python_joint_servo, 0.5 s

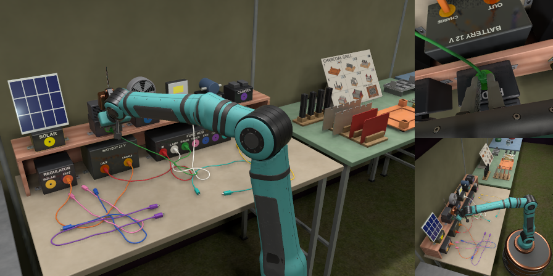R joints -37 6 93 -26 39 36, 747 436 206, 71 18 -68, -25 97 0, 12. Base. Camera -638 446 819, 86 -25 -45, -28 -96 -1
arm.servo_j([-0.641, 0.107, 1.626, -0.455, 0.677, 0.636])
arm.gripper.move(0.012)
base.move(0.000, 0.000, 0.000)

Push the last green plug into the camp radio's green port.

arm.servo_j([-0.641, 0.106, 1.628, -0.455, 0.677, 0.636])
arm.gripper.move(0.028)
